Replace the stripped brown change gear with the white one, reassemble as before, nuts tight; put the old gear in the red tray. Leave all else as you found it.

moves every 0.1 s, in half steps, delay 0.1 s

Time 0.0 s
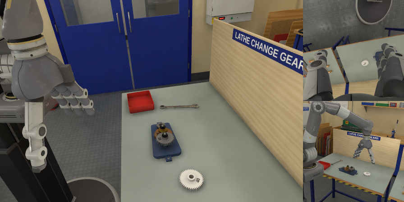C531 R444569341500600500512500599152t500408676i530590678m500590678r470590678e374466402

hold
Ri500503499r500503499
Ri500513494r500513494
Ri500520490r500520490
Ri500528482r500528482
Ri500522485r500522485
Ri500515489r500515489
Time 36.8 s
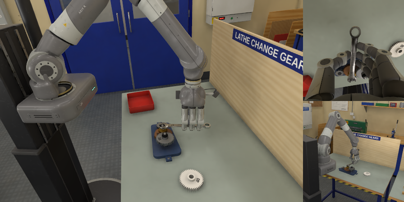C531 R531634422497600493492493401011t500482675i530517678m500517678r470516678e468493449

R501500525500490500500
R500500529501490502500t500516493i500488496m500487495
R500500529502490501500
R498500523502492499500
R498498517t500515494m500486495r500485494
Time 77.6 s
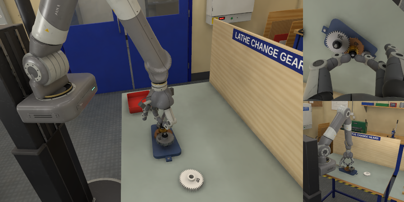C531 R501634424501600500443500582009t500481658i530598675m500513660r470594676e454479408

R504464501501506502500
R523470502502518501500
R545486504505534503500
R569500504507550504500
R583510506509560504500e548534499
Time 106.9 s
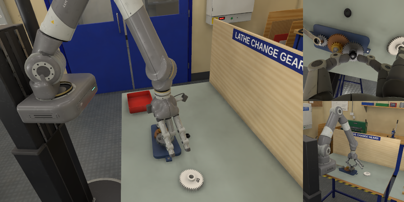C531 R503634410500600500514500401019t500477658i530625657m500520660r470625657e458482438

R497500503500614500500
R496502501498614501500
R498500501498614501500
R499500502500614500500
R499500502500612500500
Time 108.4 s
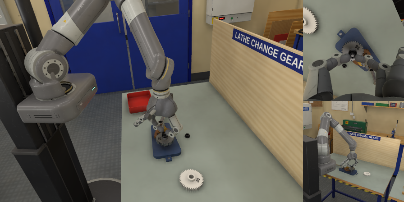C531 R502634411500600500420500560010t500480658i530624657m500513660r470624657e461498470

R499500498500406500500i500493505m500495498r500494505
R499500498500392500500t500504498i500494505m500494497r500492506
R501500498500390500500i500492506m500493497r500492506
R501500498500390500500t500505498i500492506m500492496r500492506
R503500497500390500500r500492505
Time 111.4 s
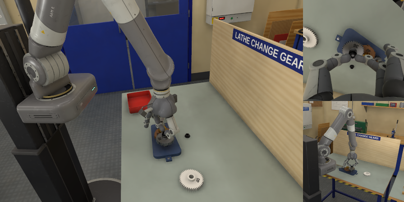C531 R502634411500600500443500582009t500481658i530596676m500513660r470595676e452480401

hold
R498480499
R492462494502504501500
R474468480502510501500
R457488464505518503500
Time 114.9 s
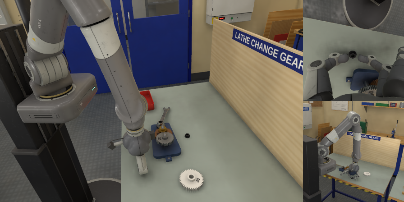C531 R476652390497599511476489596024t500475658i530625657m500522660r470624657e451488380

R500450500e462462519
R498432499
R500424500500502500500t500497500m500504500
R508422506500514500500
R516430514498530501500t500497500
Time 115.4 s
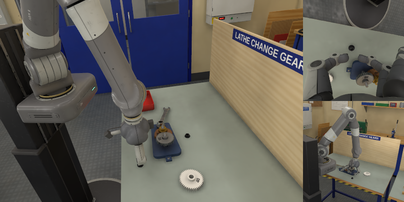C531 R477636390498599510478489597026t500474658i530625657m500524660r470624657e436476388

R530456525496556501500
R543482534496576501500
R549496536496582501500
R547500535496582501500
R544500538497584503500
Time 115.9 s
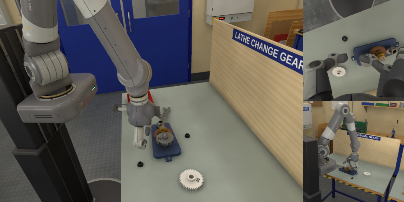C531 R487628397503600506540493592030t500472658i530625657m500526660r470624657e439472403

R546500537497584503500
R547500537495584504500
R547500537497584505500
R540500533499574504500
R532500524499556502500
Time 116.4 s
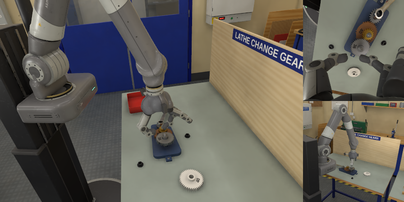C531 R500628408501600501594499534031t500472658i530625657m500526660r470624657e449475417

R519500516498536501500
hold
R500498500500502500500
hold
hold
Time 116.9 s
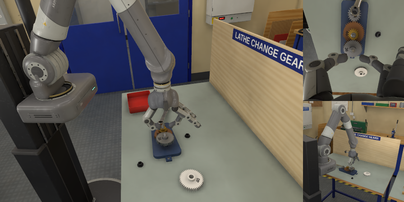C531 R503628410500600500599500512031t500472658i530625657m500526660r470624657e450475420

hold
hold
hold
R500522500501500498500
R500544500501500496500
R500550500
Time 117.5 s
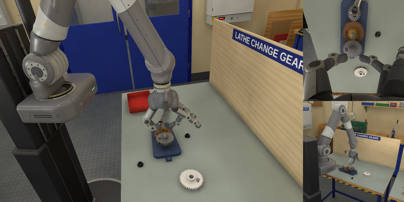C531 R503631410501600500599499512031t500472658i530625657m500526660r470624657e454478419

R498542501501500496500
R498524501
hold
hold
hold
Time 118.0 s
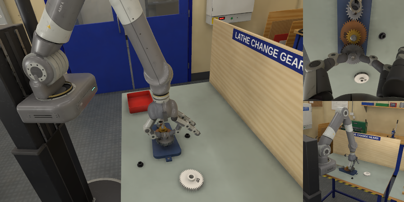C531 R503638410503600501599497512031t500472658i530625657m500526660r470624657e458480417

Rt500506500m500495500
Rt500507500
Rt500506500m500495500
Rt500499500m500495500
Rm500495500
Rm500495500
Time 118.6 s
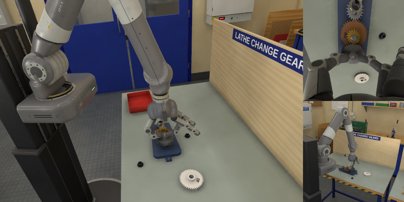C531 R503638410503600501599497512021t500476658i530625657m500520660r470624657e457480417

Rm500495500
Rt500503499m500496498r500500501
Ri500496503m500495497r500498503
Rt500505498i500495504m500495497r500496504
Ri500494505r500495504
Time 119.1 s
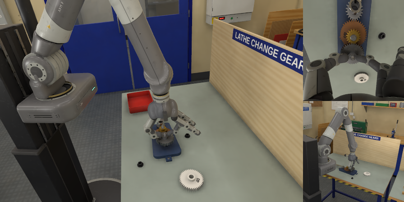C531 R503638410503600501599497512019t500475658i530621660m500517660r470623659e457480417

Ri500495504m500494497
Rt500505498i500495504m500493497
Rt500506498i500495504r500502499
Ri500496503m500492496
R500500500t500507497i500496503m500491495r500502498
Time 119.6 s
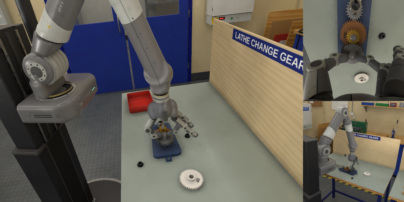C531 R503638410503600501599497512019t500475658i530615665m500518660r470617664e457480417

hold
Rt500507497i500496502m500489495r500497502
Rt500508496i500496502m500488494r500494504
R500498500i500496502r500493505
Rt500509496i500497502m500487493r500493504
Rt500510496m500486493r500494504
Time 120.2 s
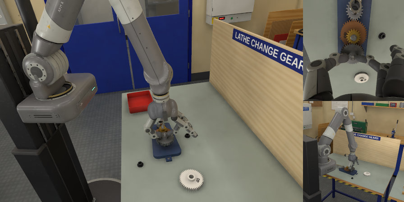C531 R503638410503600501599497512019t500475658i530609669m500518661r470611667e457480417

Rt500510495i500497502m500485492r500495503
hold
Rt500511495i500497502m500483491r500496502
Rt500511494i500496502m500482490r500496502
hold
Rt500512494i500496502m500481489r500497502
R500498500t500513493i500497502m500480488r500497502
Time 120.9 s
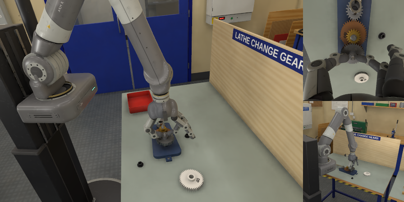C531 R503638410503600501599497512018t500476659i530602672m500518661r470603672e457480417

Ri500497502m500479488r500496502
Ri500497502r500496502
Rt500514492i500497502m500478487r500496502
Ri500496502
hold
Rr500498501
R500494500
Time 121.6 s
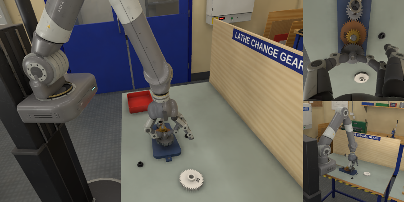C531 R503638410503600501599497512018t500476659i530596676m500518661r470597675e457480417

R500474500
R500454500
R502442499
R510444499
R535462499499500502500
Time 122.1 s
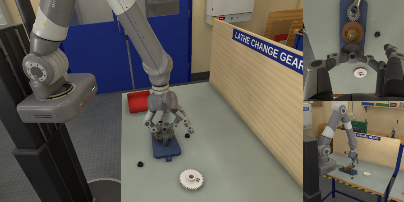C531 R504627410504600501599496512018t500476659i530596676m500518661r470596676e448474419

R562484498
R587500499
R603508497501500502500
R607510497501500502500
R603516497499500502500
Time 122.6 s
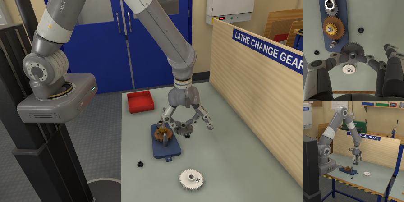C531 R528626409501600500599499512018t500476659i530596676m500518661r470596676e462484419

R581538499
R556564499
R529578498
R508576500
R498560501
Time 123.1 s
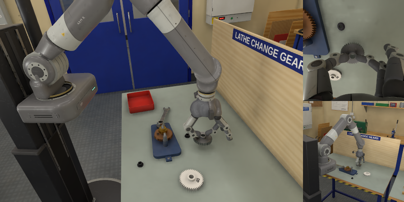C531 R542644409499600500599501512018t500476659i530596676m500518661r470596676e478500418

R496538501
R498518501
hold
hold
hold
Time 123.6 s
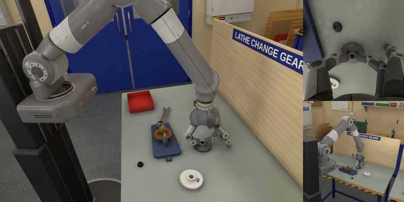C531 R541649409500600500599500512018t500476659i530596676m500517661r470596676e480503418

hold
R498500499t500508496i500499500m500488494
Rt500499500i500501500m500499500
Rt500498500i500501500m500501500
Rt500497500i500501500m500503500
Rt500496500i500499500m500505500
Rt500494500i500510494m500509500r500511494
Rt500497499i500516490m500507499r500517491
Rt500499499i500522486r500520488
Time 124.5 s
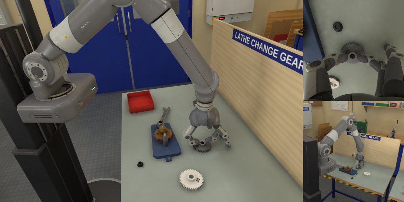C531 R541649409500600500599500512029t500471659i530600674m500523661r470600674e480503418

Rt500501499i500518487r500516489
Ri500513490r500510492
Ri500508494r500509493
Ri500504497r500506495
Ri500502499
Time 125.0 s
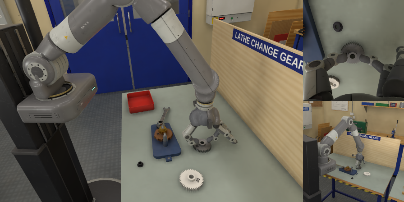C531 R541649409500600500599500512032t500471658i530624657m500526660r470622660e480503418

hold
hold
R500476500e489486507
R500450500e478470510
R501432502
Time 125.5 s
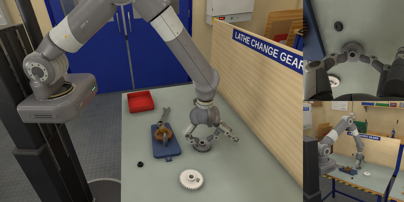C531 R541644409501600500599499512032t500471658i530625657m500526660r470624657e477500419

R496424501
R487426504501500502500
R472436510
R449460518
R428484526
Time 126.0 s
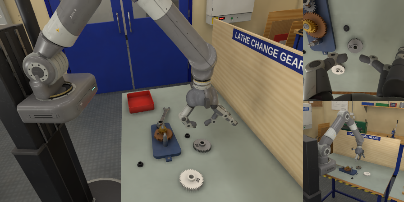C531 R535626412501600500599499512032t500471658i530625657m500526660r470624657e466487421

R415496532
R412500533
R410500533
R412502533
R424506527
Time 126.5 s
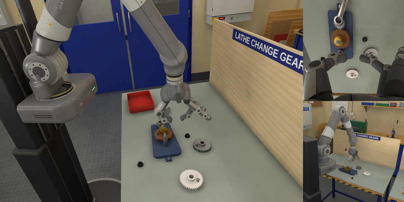C531 R510626421501600500599499512032t500471658i530625657m500526660r470624657e452477425

R440514523
R464532512
R487546504
R498548501
R500540500
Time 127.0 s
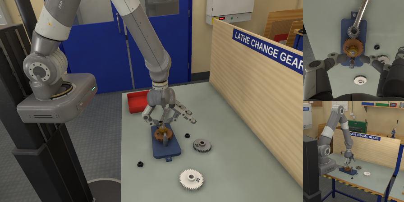C531 R501635424500600500599500512032t500471658i530625657m500526660r470624657e455479426

R498522501
hold
hold
hold
Rt500504500m500496500
Rt500505500m500495500
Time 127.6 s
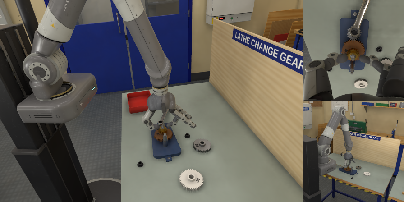C531 R501638424500600500599500512031t500471658i530625657m500526660r470624657e458480426

Rm500495500
Rt500504500m500495500
Rm500495500
Rt500503500m500495500
Rt500498500m500495500
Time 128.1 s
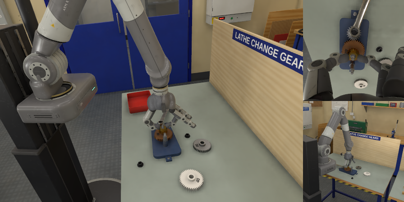C531 R501638424500600500599500512019t500476658i530625657m500519660r470624657e457480426

Rt500501499m500497499
Rt500503497i500496503m500494496r500496503
R500502500t500505497i500492506r500492506
Ri500493506m500494496r500493506
Rt500507497i500492506m500491496r500492506
Ri500492506m500490496r500492506
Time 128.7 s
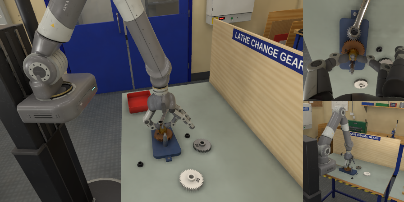C531 R501638424500600500599500512019t500476658i530618663m500518660r470618663e458480426

Ri500492506r500492506
Ri500492505r500492505
R500496500i500492505r500492505
R500480500i500492505r500493504
R500460500i500492504r500493504
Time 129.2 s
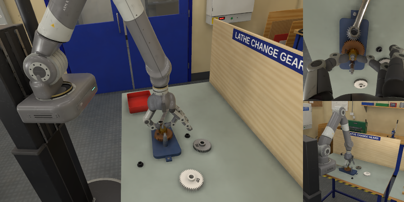C531 R501637424500600500599500512019t500476658i530606671m500518660r470606671e456479426

R500450500
R502448501i500496502m500490495r500495502
R517460510i500495502r500496502
R536474519
R558490530r500496502
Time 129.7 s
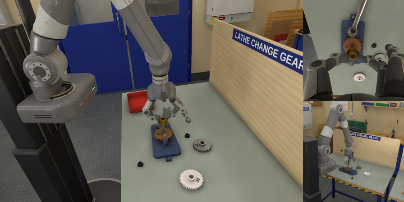C531 R504625425500600500599500512019t500476658i530597675m500518660r470598675e449474427

R573502540
R583508544
R585510545
R583516546
R576526541
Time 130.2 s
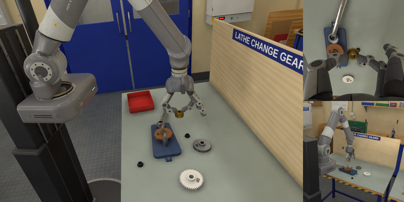C531 R525627437499600500599501512019t500476658i530595676m500518660r470595677e462484433

R554548531
R532568518
R514574506
R502568499
R498552499
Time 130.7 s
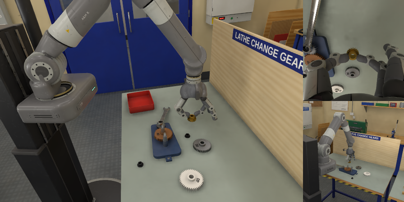C531 R536643443499600500599501512019t500476658i530595676m500518660r470595677e475498437

R498534499
R499516498
R499504498
hold
hold
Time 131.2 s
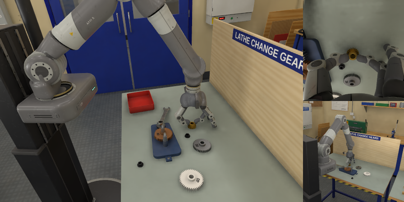C531 R536649443500600500599500512019t500476658i530595676m500518660r470595677e477501437

R500500500t500505498m500492496
Rt500502499m500497499
Rt500499500m500501500
Rt500498500m500503500
Rt500496500m500504500
Rt500494500i500508496m500508500r500509496
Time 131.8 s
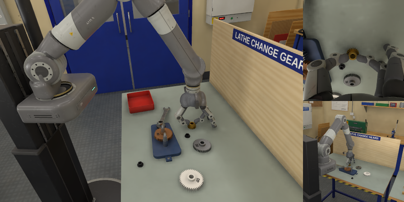C531 R536649443500600500599500512021t500475658i530595676m500519660r470595677e477501437

Rt500496500i500517491m500506500r500517491
Rt500498500i500517491r500517490
Ri500516490r500514491
Ri500514489r500511492
Rt500501500i500512491r500511491
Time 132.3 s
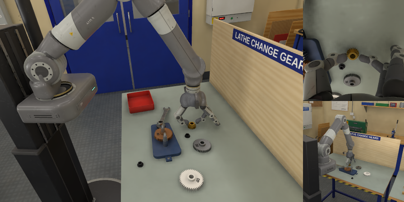C531 R536649443500600500599500512032t500471658i530614666m500526660r470614666e477501437

hold
hold
R500472500i500501499r500505496
R500444500i500501499r500503497
R500424500r500505496
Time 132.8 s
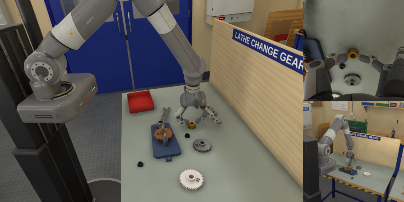C531 R536645443500600500599500512031t500472658i530624658m500526660r470620661e474497436

R495420497r500505496
R481426491r500505496
R461442480
R439466467
R422488457r500501499
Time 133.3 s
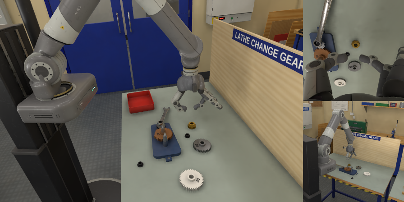C531 R530626439501600500599499512031t500472658i530625657m500526660r470623658e461484433

R414500453
R410502452r500502498
R415502455
R429506460
R453526473r500503497
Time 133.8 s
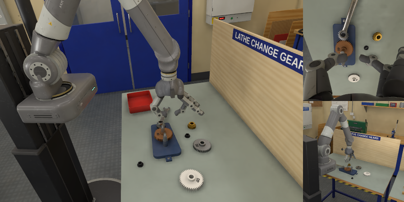C531 R506626427501600500599499512031t500472658i530625657m500526660r470623659e450475426

R476544488
R490554494
R498556499
R500550500
R500542500
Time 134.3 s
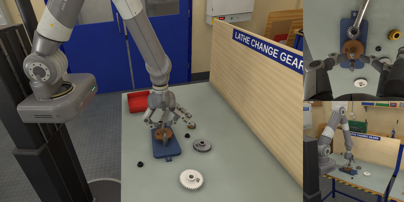C531 R501639424500600500599500512031t500472658i530625657m500526660r470623659e460482425

R500524500
hold
hold
hold
hold
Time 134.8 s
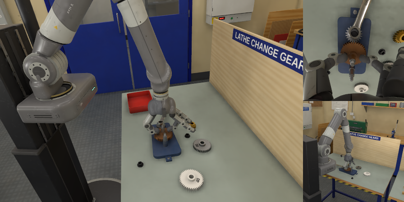C531 R501644424500600500599500512031t500472658i530625657m500526660r470623659e462484425

Rt500505500m500495500r500502498
hold
Rm500495500
Rt500503500m500494500
Rt500498500m500495500
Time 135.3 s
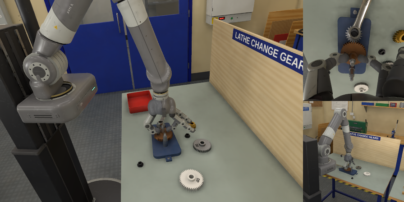C531 R501644424500600500599500512021t500476658i530625657m500521660r470622660e462484425

Rm500495500
Rt500500499m500498499
Rt500503498i500497503m500496497r500501499
Ri500493506m500496497r500499501
Rt500505499m500495498r500497502
Ri500494505m500494497r500496503
